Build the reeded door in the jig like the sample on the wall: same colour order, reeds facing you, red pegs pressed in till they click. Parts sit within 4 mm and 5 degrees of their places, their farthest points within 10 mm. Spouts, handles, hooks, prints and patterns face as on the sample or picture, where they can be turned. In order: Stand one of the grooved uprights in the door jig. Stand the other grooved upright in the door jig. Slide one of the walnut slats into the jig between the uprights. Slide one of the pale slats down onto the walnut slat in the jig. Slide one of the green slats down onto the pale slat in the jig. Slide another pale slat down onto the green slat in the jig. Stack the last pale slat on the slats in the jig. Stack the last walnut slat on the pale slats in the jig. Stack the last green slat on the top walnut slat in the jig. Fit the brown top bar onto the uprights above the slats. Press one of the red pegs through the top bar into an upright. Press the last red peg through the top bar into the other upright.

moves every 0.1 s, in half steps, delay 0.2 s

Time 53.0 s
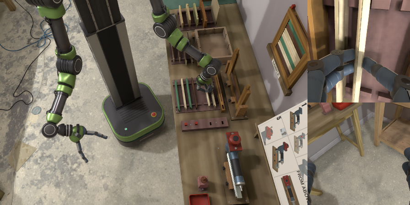C561 R403805360568556452440506421126t500425646i512574647m488574647e374750453 L557842464525597501403525494006t500512645i512489646m488489646e496748510

L522446502503554496500
L528456501503566496500
L532462500503570496500
L530462501504572495500
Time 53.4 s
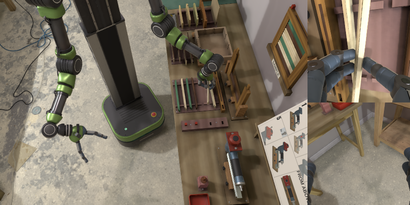C561 R402805360568556452440506421126t500425646i512574647m488574647e374750453 L559832464526596496405526515006t500512645i512489646m488489646e493749511

L530462501502574495500
L529460502503574496500
L530456501503574496500
L530454501503574496500
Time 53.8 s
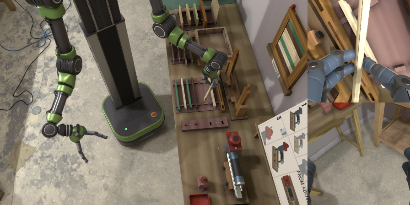C561 R403805360568556452440506421126t500425646i512574647m488574647e374750453 L565826464525596487420528553006t500512645i512489646m488489646e495748510

L531450503503574496500
L531448503503574498500
L530444504504574500500
L529442502506574499500
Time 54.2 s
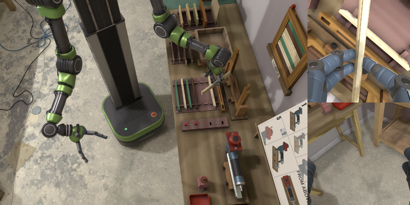C561 R403805360568556452440506421126t500425646i512574647m488574647e374750453 L570818464519596478449528581006t500512645i512489646m488489646e497748510

L529438502506574499500
L529434502506574499500
L529430502508574498500
L529430502508574498500
